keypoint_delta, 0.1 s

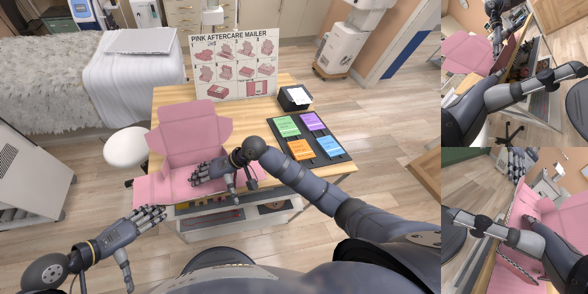R 0 615 283, 4 100 3, -100 4 -6, 96, tips 122 2 32, 28 145 95, 6 158 95, -16 146 96, -40 123 85. L -248 616 94, 13 98 14, -69 19 -70, 96, tips 122 -1 31, 27 -146 94, 5 -154 101, -17 -144 97, -39 -123 85. Base. Head -8 54. Camera 1482, 0 81 59, 100 0 0

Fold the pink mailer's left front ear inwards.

R491520500528482496531510494t500499499i497493507m497490512r498492508l500500500 L481490537498500503505500496t500500500i500500500m500500500r499499500l500500500
